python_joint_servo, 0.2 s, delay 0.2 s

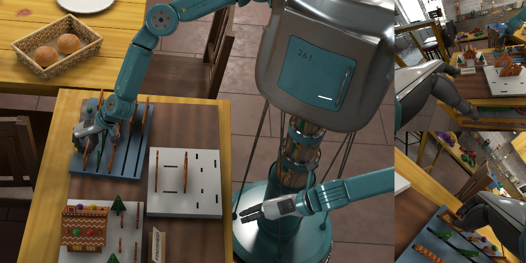R joints 66 48 -117 53 49 -42 112, 477 -556 82, 0 0 -100, 42 -91 0, 2, tips 15 39 124, 21 56 125, 4 56 126. L joints 62 31 -77 78 94 -41 3, 499 45 242, -30 -40 -87, -79 61 -1, 96, tips 15 12 123, 21 -106 124, 4 -106 125. Torso joints 440. Base. Camera 1497 279 1624, -61 -28 -74, -49 87 8
right.servo_j([1.148, 0.839, -2.047, 0.928, 0.849, -0.728, 1.963])
right.gripper.move(0.002)
right.move_thumb(0.015, 0.039, 0.124)
right.move_index(0.021, 0.056, 0.125)
right.move_middle(0.004, 0.056, 0.126)
left.servo_j([1.075, 0.547, -1.336, 1.362, 1.633, -0.723, 0.051])
left.gripper.move(0.096)
left.move_thumb(0.015, 0.012, 0.123)
left.move_index(0.021, -0.106, 0.124)
left.move_middle(0.004, -0.106, 0.125)
torso.move(0.440)
base.move(0.000, 0.000, 0.000)

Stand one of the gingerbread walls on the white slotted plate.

right.servo_j([1.257, 0.959, -2.033, 1.137, 0.814, -0.826, 1.932])
right.gripper.move(0.000)
right.move_thumb(0.016, 0.049, 0.121)
right.move_index(0.021, 0.051, 0.124)
right.move_middle(0.004, 0.052, 0.123)
